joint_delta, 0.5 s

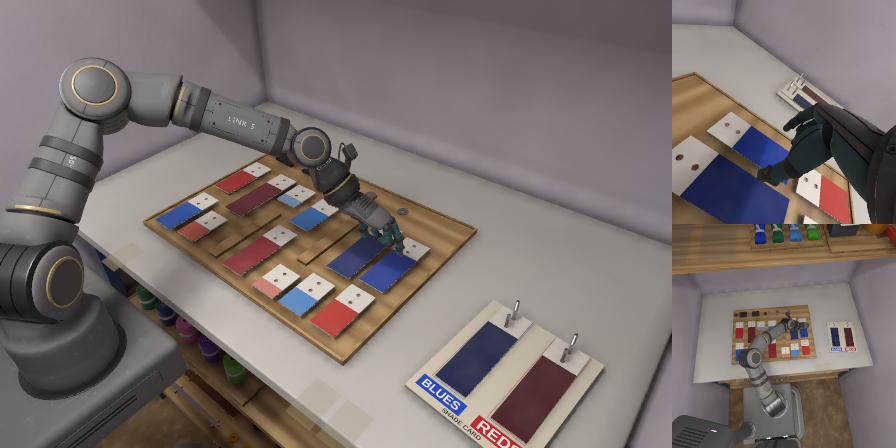R joints -31 50 -62 97 15 32 74, 530 -219 78, 24 -2 -97, -2 -100 1, 43, tips 13 1 105, 12 78 105, 5 37 62. Torso joints 514. Base. Camera -22 -612 651, 58 53 -62, 65 -76 -4

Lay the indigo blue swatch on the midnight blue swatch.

R437552511497509513566501t500500500i500500500m500500499 B500500500
